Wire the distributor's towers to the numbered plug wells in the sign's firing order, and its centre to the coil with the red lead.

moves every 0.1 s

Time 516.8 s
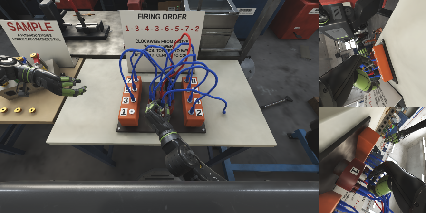C557 R501607320525513596403500526015t515529624i523560626m506558625r491540561l479541555e573628235 L415609345567550555436500577040t515481625i524426625m506426626r490460566l478460559e374554271 E500557

Ri500508500m500509500r500500502l500500502
Rt500499500i500504499m500510500r500501503
Rt500502500m500509501r499501503
Rm501508502r500500502l500500502
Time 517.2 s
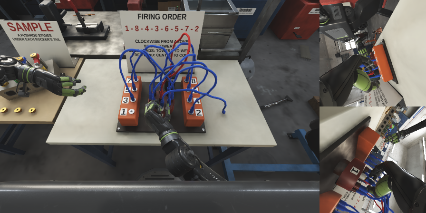C557 R501607320525513596403500525023t515527625i523565625m506564624r490541564l479540557e573628235 L415608345567550555436500577040t515481625i524426625m506426626r490460566l478460559e374554271 E500557

R500499501t500502500m501507502r500500502
hold
R501500501l500499501
Rm500507502
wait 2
Rt500506500i500496501m500500502r500500501l501500501
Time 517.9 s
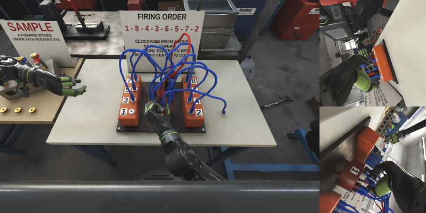C557 R501607320525513596403500525022t515528625i523565625m506565624r490541565l478539559e573628235 L415608345567550555436500577040t515481625i524426625m506426626r490460566l478460559e374554271 E500557

Rm500498501
Ri500496500m500497501
R501500502t500500499i500493499m500495500
Rt500500499i500493499
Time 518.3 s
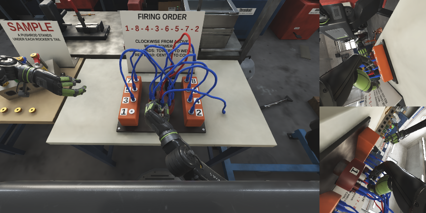C557 R501607320525513596403500525015t515531625i523560625m506562625r490541566l479539560e573628235 L415609345567550555436500577040t515481625i524426625m506426626r490460566l478460559e374554271 E500557

Ri500495500m500495500
Ri500501500m500495500
Rt501501500m500495500
Rm500495500
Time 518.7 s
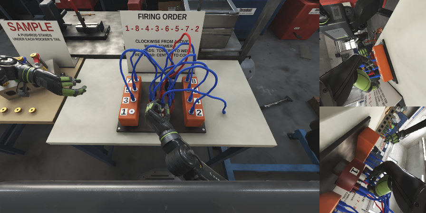C557 R501607321525513596403500525013t515530624i524559626m506557626r490541566l479539560e573628235 L415609345567550555436500577040t515481625i524426625m506426626r490460566l478460559e374554271 E500557

Rt501502499i500497499m500499499
Rt501508498i499495499m500497498r500500498l500500498
Rt501514496i499493498m500495497r500500497
Rt501515496i499493498m500494497l500500497
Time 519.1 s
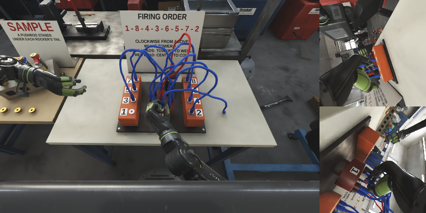C557 R501607321525513596403500525011t515531624i524558625m506556625r490541565l479540559e573628235 L415608345567550555436500577040t515481625i524426625m506426626r490460566l478460559e374554271 E500557

Ri499493498r499500497
Rr499500497l501500498
Rl501500498
Rr500500497l501500498
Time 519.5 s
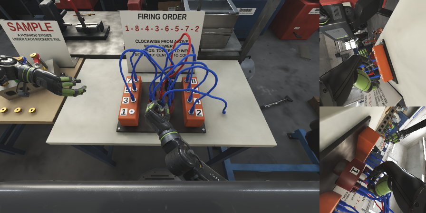C557 R501607321525513596403500525010t515531624i524558626m507556625r490540561l479540556e573628235 L415609345567550555436500577040t515481625i524426625m506426626r490460566l478460559e374554271 E500557

Rt502521493i498489496m499491496l500500498
Rt504535484i496482492m498484491r500501497l500500498
R501498499t506545474i495476488m498479487l500500498
R501496499r500501498l500501498
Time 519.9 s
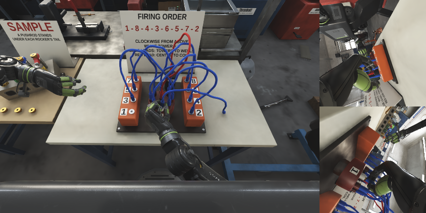C557 R501607321525513596403501526008t515533624i523557625m508556625r490541558l479540553e573628235 L415609345567550555436500577040t515481625i524426625m506426626r490460566l478460559e374554271 E500557

R501494499t506545474i496475488m496477487r500501498
R501489500m497477486l500501499
R501483500l500501499
R501480499r500501499
